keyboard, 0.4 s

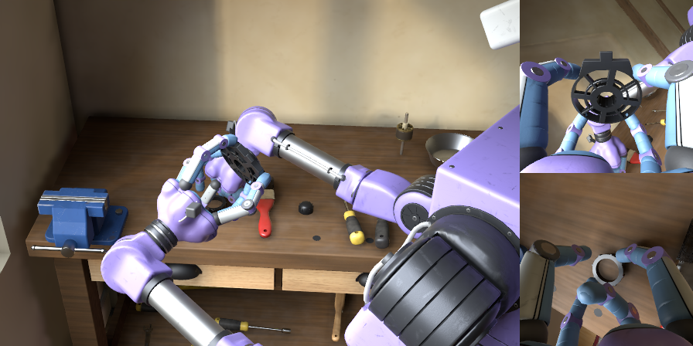R -105 1040 1343, -37 89 25, 74 45 -50, 0, tips 0 -45 179, 36 -1 181, 0 -26 113, -38 3 182. L -36 758 1078, 70 -34 63, 66 -3 -75, 104, tips 0 63 178, 63 0 178, 0 -60 178, -60 0 178. Camera 1066, 0 58 81, 100 0 0

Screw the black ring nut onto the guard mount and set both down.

R> r20 s2 k12 e23 j7 index 0 4 0 L> x15
